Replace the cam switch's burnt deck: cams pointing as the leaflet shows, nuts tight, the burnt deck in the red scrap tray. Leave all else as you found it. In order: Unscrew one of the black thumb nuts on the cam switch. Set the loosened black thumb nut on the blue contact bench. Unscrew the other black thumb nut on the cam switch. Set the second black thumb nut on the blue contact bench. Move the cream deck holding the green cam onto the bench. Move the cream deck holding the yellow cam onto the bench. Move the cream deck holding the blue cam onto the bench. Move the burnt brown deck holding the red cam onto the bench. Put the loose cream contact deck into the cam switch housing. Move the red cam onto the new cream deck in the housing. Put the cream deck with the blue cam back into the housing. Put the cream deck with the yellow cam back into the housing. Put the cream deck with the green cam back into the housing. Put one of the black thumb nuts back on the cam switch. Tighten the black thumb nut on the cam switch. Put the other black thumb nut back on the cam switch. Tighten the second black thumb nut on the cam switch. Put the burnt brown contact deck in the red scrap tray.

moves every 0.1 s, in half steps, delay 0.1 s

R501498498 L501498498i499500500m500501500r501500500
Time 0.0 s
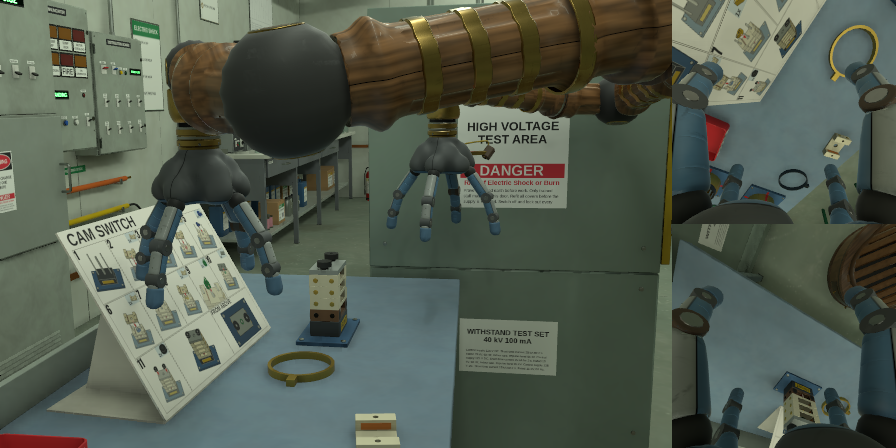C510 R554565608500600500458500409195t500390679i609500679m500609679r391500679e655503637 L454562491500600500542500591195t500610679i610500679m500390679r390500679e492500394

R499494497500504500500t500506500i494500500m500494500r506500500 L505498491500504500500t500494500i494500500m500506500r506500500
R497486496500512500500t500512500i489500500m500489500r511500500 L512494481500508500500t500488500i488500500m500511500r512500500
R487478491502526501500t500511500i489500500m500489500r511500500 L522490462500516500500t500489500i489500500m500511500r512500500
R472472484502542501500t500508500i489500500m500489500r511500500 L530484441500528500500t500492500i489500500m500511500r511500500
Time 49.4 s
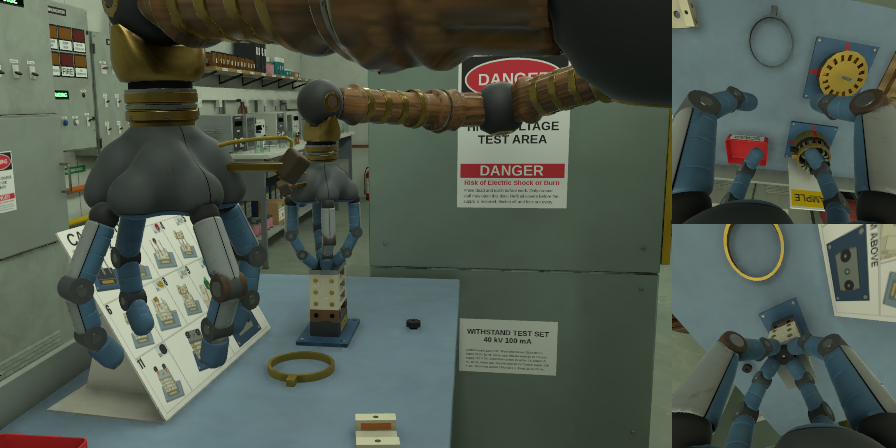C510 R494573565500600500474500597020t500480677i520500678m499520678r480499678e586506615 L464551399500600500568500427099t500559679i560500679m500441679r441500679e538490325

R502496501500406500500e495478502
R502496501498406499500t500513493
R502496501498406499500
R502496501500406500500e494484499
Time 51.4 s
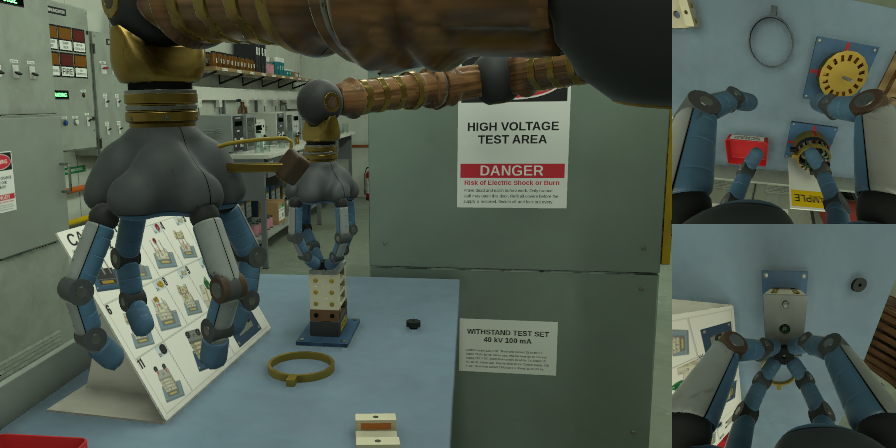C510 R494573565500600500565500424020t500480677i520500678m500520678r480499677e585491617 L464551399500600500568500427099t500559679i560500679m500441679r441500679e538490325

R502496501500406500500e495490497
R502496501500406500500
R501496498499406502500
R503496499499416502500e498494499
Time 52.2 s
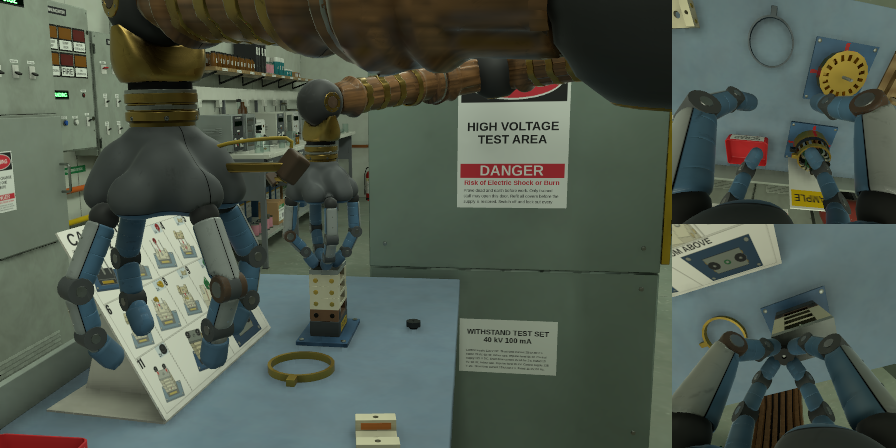C510 R494573565501600500597499526020t500480677i520501678m499520678r480499677e584488617 L464551399500600500568500427099t500559679i560500679m500441679r441500679e538490325

Rt500509495i484499491m500483491r516501491
R503496499499506502500t500503499i495500498m500495498r505500498
R503498499500518500500t500499500i501500500m500501500r499500500
R503498499500534500500t500499500i501500500r499500500
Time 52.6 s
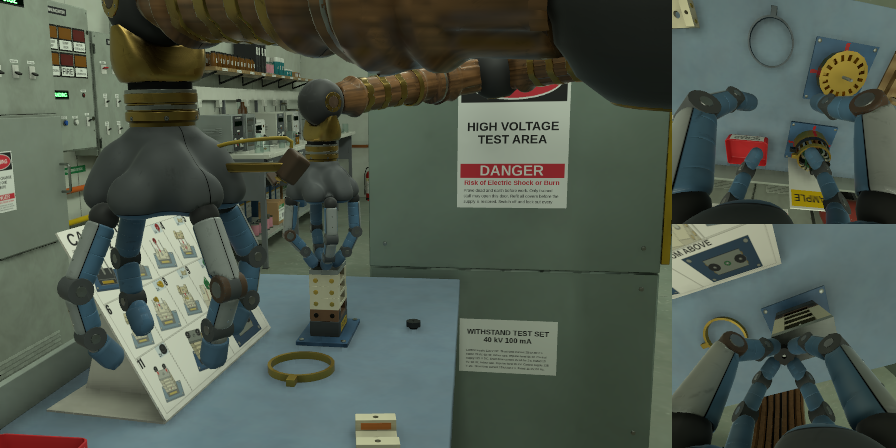C510 R494572565500600500597500523022t500480677i521500678m499521679r480499678e584488617 L464551399500600500568500427099t500559679i560500679m500441679r441500679e538490325

R503498499500560500500t500498499i501501499m499501499r498499499
R502500501499582502500t500498499i501501499m499501499r498499499e496510495
R504500502499592502500t500496500i503501499m499503499r496500500
R504498500500594500500t500498500e496510495
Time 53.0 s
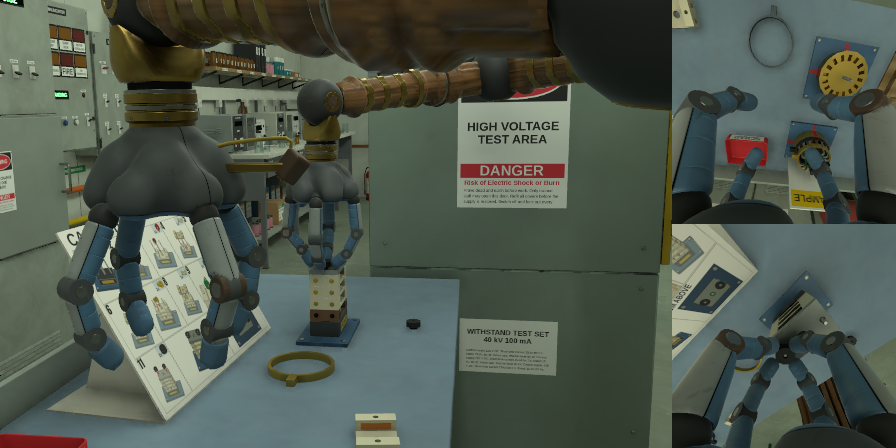C510 R494572565500600500597500474027t500477676i524500678m500524678r477498677e584489617 L464551399500600500568500427099t500559679i560500679m500441679r441500679e538490325

R504498500500592500500e492508494
R502498501500592500500t500499501i502500501m500503501r498500501
R504500502500592500500t500497502i502500501r497501501e496510495
R504500502500592500500i502500501m501503501
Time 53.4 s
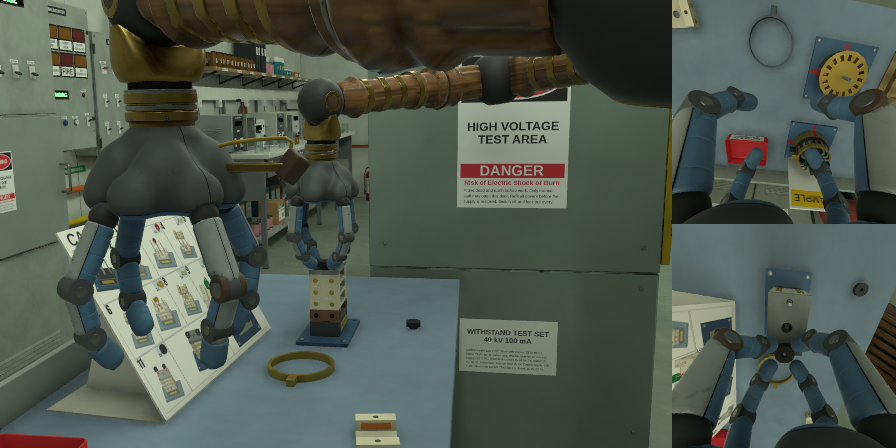C510 R494572565500600500556500417032t500475677i526501678m499526678r474499678e585491617 L464551399500600500568500427099t500559679i560500679m500441679r441500679e538490325

R502498501500592500500t500498501i502499501e496508495
R502498501500592500500
R502498501500592500500t500499500r499500500e496508495
R504500500500592500500i501500500
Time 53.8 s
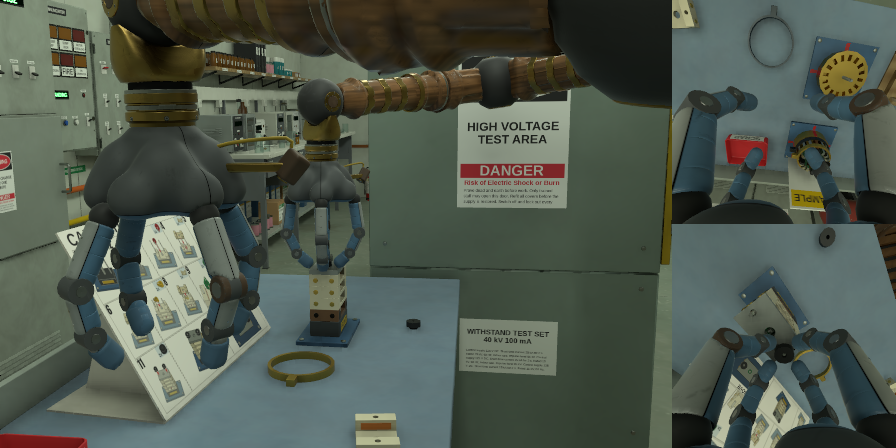C510 R494572565500600500489500401037t500472679i528500679m500529679r472500679e585493617 L464551399500600500568500427099t500559679i560500679m500441679r441500679e538490325

R504498502500592500500t500499500e497510496
R504498502500592500500
R502498501500592500500e497510496
R503500499500592500500
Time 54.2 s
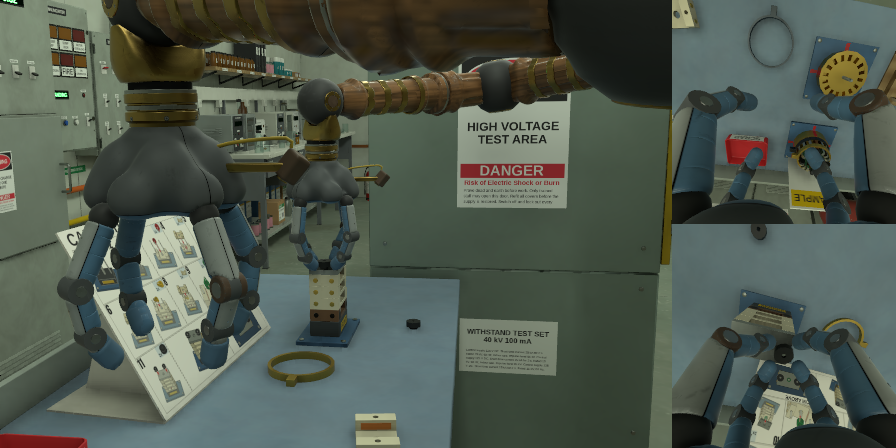C510 R494572565500600500427500431038t500471679i529500679m500529679r471500679e585495617 L464551399500600500568500427099t500559679i560500679m500441679r441500679e538490325

R502498501500592500500
R504498502499594502500e496516494
R504500502500594500500
R504500500500596500500e495516493
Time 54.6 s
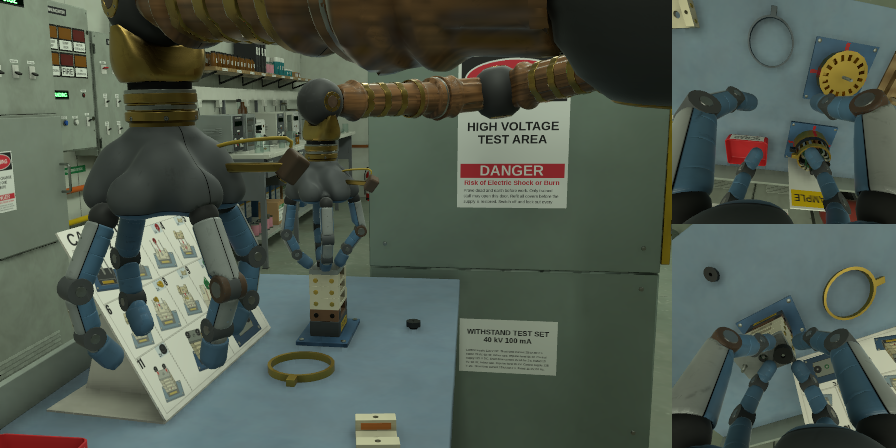C510 R494572565500600500400500495038t500471679i529500679m500529679r471500679e585498616 L464551399500600500568500427099t500559679i560500679m500441679r441500679e538490325

R503500499500596500500
R502498501500596500500e498516495
R504498502500596500500
R504498502502596501500e498514495
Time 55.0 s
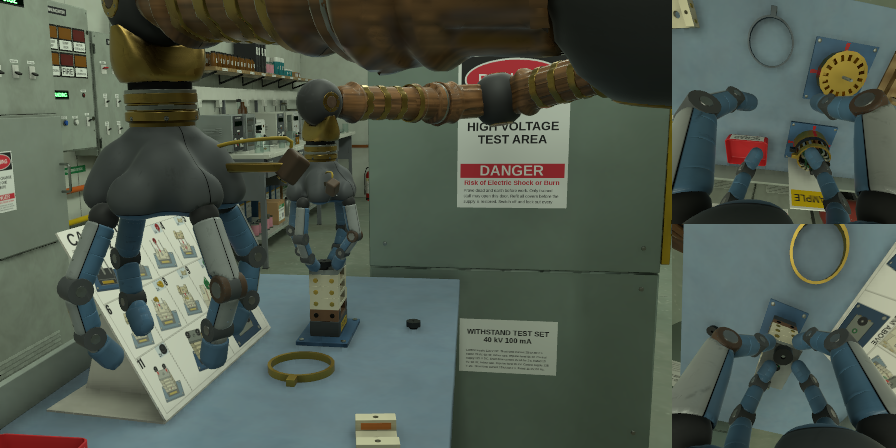C510 R494572565501600500423501564038t500471679i529500679m500529679r471500679e586502615 L464551399500600500568500427099t500559679i560500679m500441679r441500679e538490325

R503498499501596503500
R503498499499598502500e498518495
R504500502500598500500
R503498504500596500500e496520491
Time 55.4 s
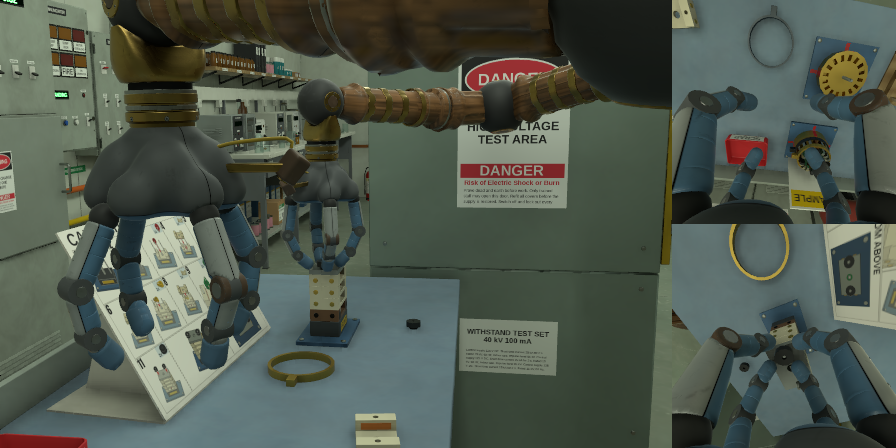C510 R494572565500600500486500599038t500471679i529500679m500529679r471500679e586506615 L464551399500600500568500427099t500559679i560500679m500441679r441500679e538490325

R503498499500596500500
R504498500500594500500e499518493
R504500502500564500500
hold
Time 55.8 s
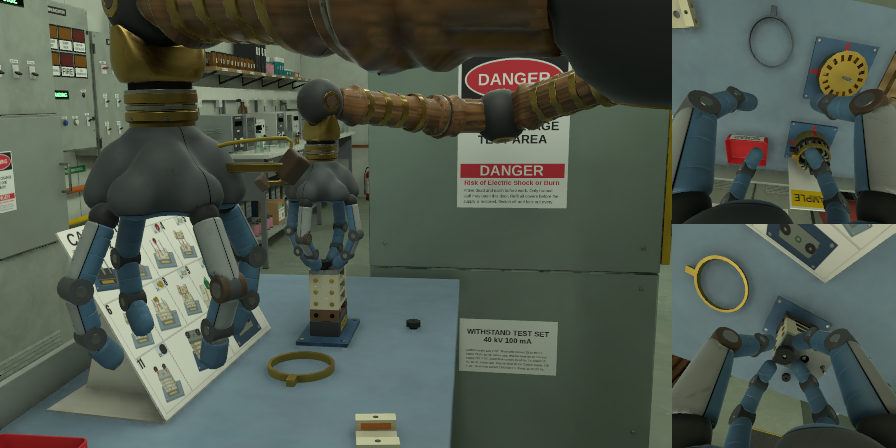C510 R494572565500600500553500585038t500471679i529500679m500529679r471500679e586510614 L464551399500600500568500427099t500559679i560500679m500441679r441500679e538490325

R503500499
hold
Rt500501500i498500500m500498500r501500500
Rt500504500i495500500m500495500r504500500
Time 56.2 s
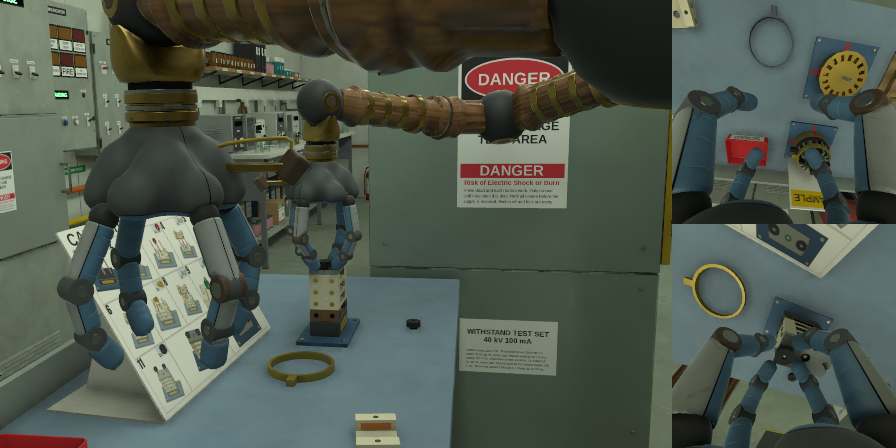C510 R494573565500600500557500582038t500471679i529500679m500529679r471500679e586511613 L464551399500600500568500427099t500559679i560500679m500441679r441500679e538490325

Rt500504500
R504498502500496500500t500504500i495500500m500495500r505500500
R504498502500492500500t500504500i495500500m500495500r505500500
R502498501500482500500t500504500r505500500
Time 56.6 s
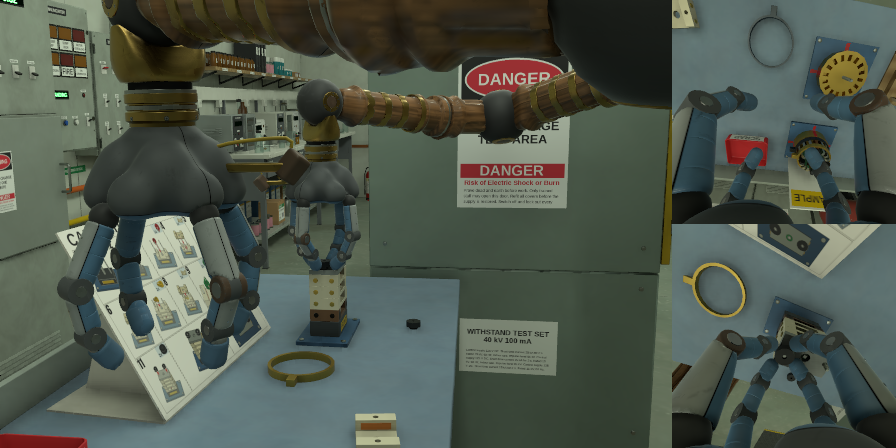C510 R494572565501600500555500584028t500476679i523500679m500524679r476500679e586511613 L464551399500600500568500427099t500559679i560500679m500441679r441500679e538490325

R502498501499468502500t500501500i497500499m500497499r502500499
R503498499499444502500t500504497i491500495m501491495r508500495e496484503
R503500499500420500500t500509494i484500490m501483490r515500491
R502498501500408500500t500512493i481500488m501480488r518501489
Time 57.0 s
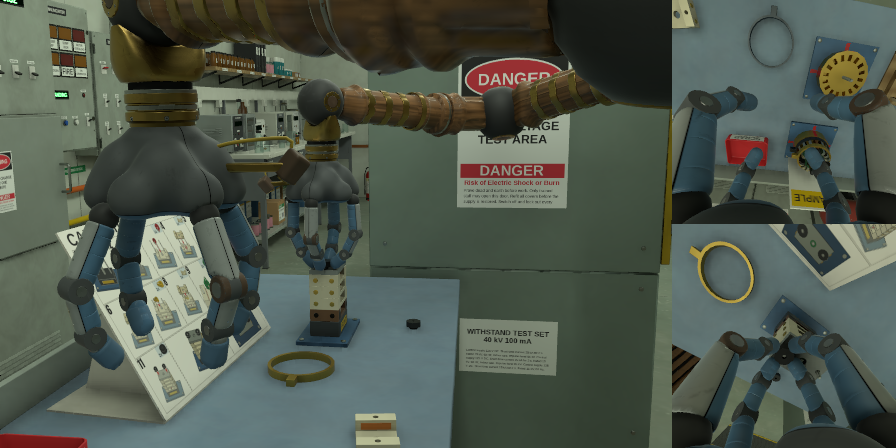C510 R494573565500600500525500597023t500479678i521500679m499521679r479499678e587509614 L464551399500600500568500427099t500559679i560500679m500441679r441500679e538490325

R503496499500406500500t500510494e495480502
R503496499500406500500i483500490
R502496501499406502500r517500491e495480502
R502496501499406502500
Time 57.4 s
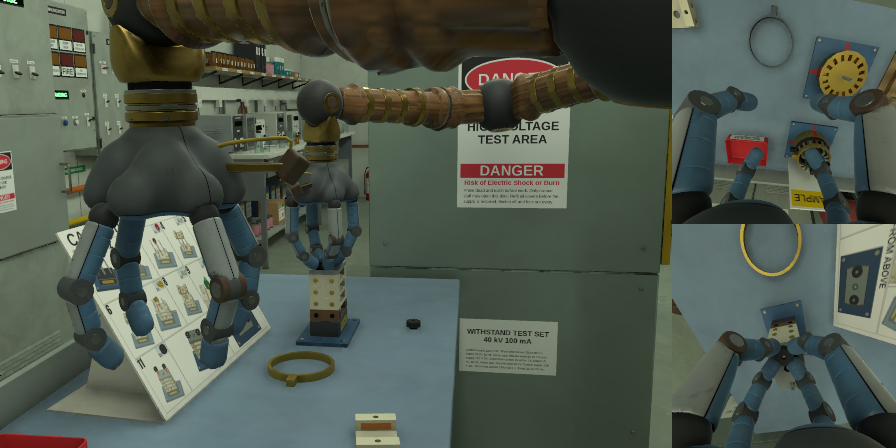C510 R494573565500600501455500589021t500480677i520500677m500520678r479500677e586505615 L464551399500600500568500427099t500559679i560500679m500441679r441500679e538490325

R503496499500406500500m500482490e492484498
R503496499500406500500
R502496501498406499500e494484499
R502496501498406499500
